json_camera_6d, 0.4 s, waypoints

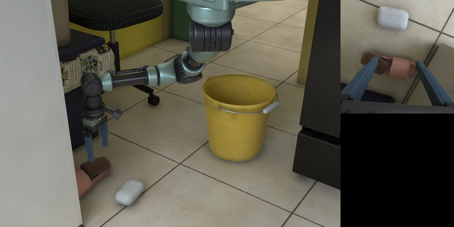R -237 122 1437, 1 86 51, -39 47 -79, 80. Camera 997, -1 -87 -49
{"arm": {"position": [-0.237, 0.122, 1.437], "rotation": [0.920, 0.194, -0.342, -0.393, 0.468, -0.791], "gripper": 0.080}}

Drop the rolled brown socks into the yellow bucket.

{"arm": {"position": [-0.259, 0.110, 1.492], "rotation": [1.000, -0.011, 0.029, 0.031, 0.526, -0.850], "gripper": 0.080}}
